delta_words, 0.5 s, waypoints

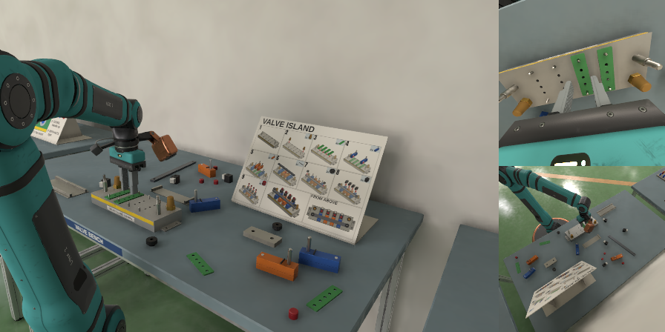R -345 400 978, 0 100 0, -79 0 61, 34. Camera 469, 1 31 95, 100 -4 0

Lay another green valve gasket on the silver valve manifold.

R right 93 up 49 near 58 cw 27
